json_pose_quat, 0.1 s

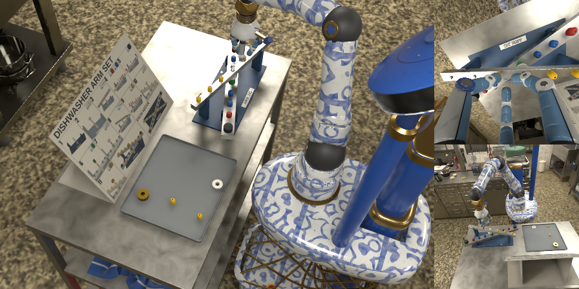R 399 -291 168, -2 1 -100, 77 63 -1, 20, tips 0 -19 146, 15 9 146, -15 8 146. Base. Camera 82 837 1360, 18 -53 -83, -93 -37 3
{"arm": {"position": [0.399, -0.291, 0.168], "rotation": [0.012, -0.428, -0.904, 0.001], "gripper": 0.020, "thumb": [0.000, -0.019, 0.146], "index": [0.015, 0.009, 0.146], "middle": [-0.015, 0.008, 0.146]}, "base": [0.000, 0.000, 0.000]}

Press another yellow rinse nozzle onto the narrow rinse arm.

{"arm": {"position": [0.395, -0.252, 0.173], "rotation": [0.013, -0.428, -0.904, 0.000], "gripper": 0.024, "thumb": [0.000, -0.020, 0.146], "index": [0.018, 0.010, 0.147], "middle": [-0.018, 0.010, 0.147]}}
